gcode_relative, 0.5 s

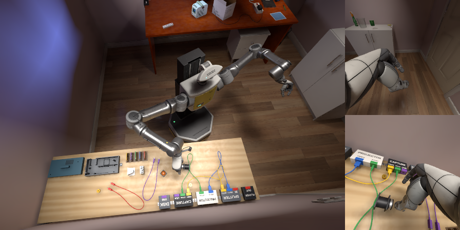R 482 -471 123, 13 15 -98, 70 -72 -1, 42, tips 12 11 134, 16 91 135, 7 47 80, -11 44 71. L 470 541 242, 55 -15 -82, -26 -97 0, 16, tips 15 -28 134, 16 -74 136, 7 -47 80, -11 -43 71. Base. Camera 624 -586 1335, -40 21 -89, 52 85 -3

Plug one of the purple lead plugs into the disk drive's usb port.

T1 G91 G1 X-13.1 Y7.7 Z-16.7 A-0.4 B-0.8 C9.0 S41.1
T2 G91 G1 X0.0 Y0.0 Z0.0 A0.0 B0.0 C0.0 S15.7
